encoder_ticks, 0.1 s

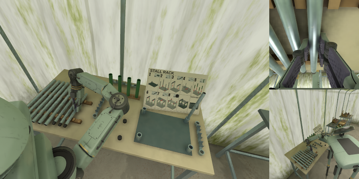R joints -19 104 -90 97 -55 96 70, 356 420 29, -26 -27 -93, 72 -69 0, 18. Torso joints 570. Base. Camera 343 -230 781, 43 57 -70, 84 -53 9
1834,3234,1027,3150,1420,3142,2848,18,570,0,0,2048

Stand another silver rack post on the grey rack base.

1834,3241,1033,3148,1427,3147,2849,0,570,0,0,2048
